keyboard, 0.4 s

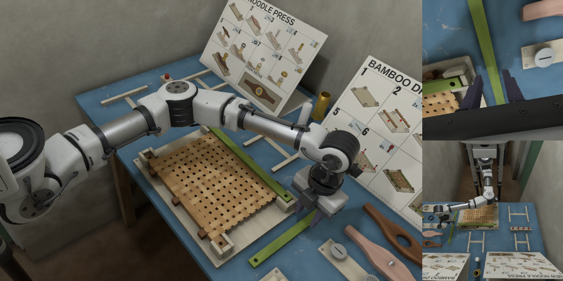R 273 686 446, 0 100 0, 61 0 -79, 36. Base. Camera 739, 5 71 70, 100 -7 0

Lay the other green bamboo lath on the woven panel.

> f6
